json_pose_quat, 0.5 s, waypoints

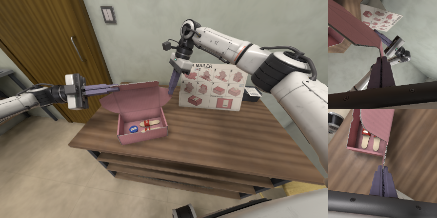R 596 -161 853, -3 27 -96, 100 4 -2, 2. L 569 79 927, -1 -100 0, 75 0 66, 2. Base. Head -14 43. Camera 150 -19 1166, 71 -17 -68, -24 -97 0
{"right": {"position": [0.596, -0.161, 0.853], "rotation": [0.105, -0.686, -0.715, -0.090], "gripper": 0.002}, "left": {"position": [0.569, 0.079, 0.927], "rotation": [0.644, 0.646, 0.289, -0.293], "gripper": 0.002}, "base": [0.000, 0.000, 0.000], "head": [-0.238, 0.750]}

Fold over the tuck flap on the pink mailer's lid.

{"right": {"rotation": [0.108, -0.685, -0.715, -0.089], "gripper": 0.003}, "left": {"position": [0.558, 0.080, 0.909], "rotation": [0.698, 0.698, 0.108, -0.114], "gripper": 0.003}, "base": [0.000, 0.000, 0.001], "head": [-0.236, 0.750]}
